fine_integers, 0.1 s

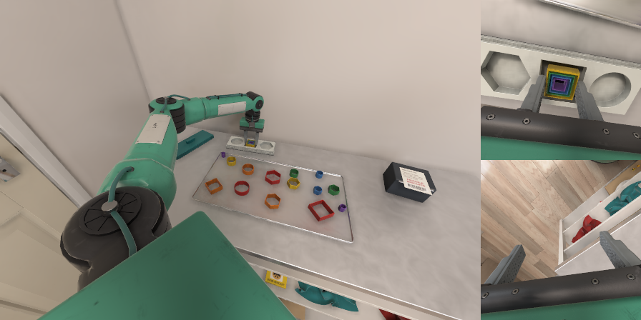R 430 -444 265, 0 0 -100, 0 100 0, 110. L 649 579 34, 0 0 -100, -55 84 0, 43. Base. Head 48 41. Camera 111 63 553, 51 56 -65, 74 -67 0
43012,-44408,26547,0,-31393,-7,11000,64927,57893,3449,8948,-30079,-44,4335,0,0,0,8362,7120

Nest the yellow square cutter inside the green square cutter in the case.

43016,-44409,26546,0,-31403,-9,11000,64956,57841,3342,8947,-30076,-46,5335,-8,-6,-4,8348,7119
